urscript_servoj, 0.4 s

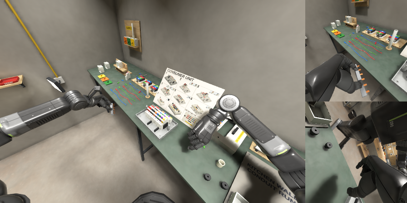R joints 53 40 -46 103 109 -101 -108, 364 -128 120, 14 39 -91, -93 36 1, 43, tips 15 7 124, 15 86 126, 6 44 74, -10 40 66, -22 39 60. L joints 58 77 -63 106 57 -45 79, 519 369 124, 24 -44 -87, -87 -49 1, 17, tips 15 -23 124, 16 -66 126, 7 -45 65, -10 -42 58, -22 -41 52. Torso joints 324. Base. Head 10 39. Camera 86 15 575, 75 13 -64, 17 -99 0
servoj([0.9209, 0.6977, -0.7980, 1.7897, 1.8964, -1.7674, -1.8810]) # right
rq_move(140) # right
set_thumb([0.015, 0.007, 0.124]) # right
set_index([0.015, 0.086, 0.126]) # right
set_middle([0.006, 0.044, 0.074]) # right
set_ring([-0.010, 0.040, 0.066]) # right
set_little([-0.022, 0.039, 0.060]) # right
servoj([1.0080, 1.3382, -1.1082, 1.8534, 0.9968, -0.7913, 1.3732]) # left
rq_move(210) # left
set_thumb([0.015, -0.023, 0.124]) # left
set_index([0.016, -0.066, 0.126]) # left
set_middle([0.007, -0.045, 0.065]) # left
set_ring([-0.010, -0.042, 0.058]) # left
set_little([-0.022, -0.041, 0.052]) # left
set_torso([0.324])
set_base([0.000, 0.000, 0.0000])
set_head([0.1686, 0.6801])

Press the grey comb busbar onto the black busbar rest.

servoj([0.9474, 0.7163, -0.7790, 1.8440, 1.8964, -1.7454, -1.7802]) # right
set_thumb([0.015, 0.006, 0.124]) # right
set_index([0.014, 0.087, 0.126]) # right
set_ring([-0.010, 0.041, 0.065]) # right
set_little([-0.021, 0.039, 0.060]) # right
servoj([1.0085, 1.3154, -1.1001, 1.9075, 0.9377, -0.8428, 1.4490]) # left
rq_move(250) # left
set_thumb([0.016, -0.029, 0.123]) # left
set_index([0.016, -0.060, 0.124]) # left
set_middle([0.007, -0.045, 0.064]) # left
set_little([-0.021, -0.040, 0.053]) # left
set_base([0.000, 0.000, 0.0001])
set_head([0.1671, 0.6798])
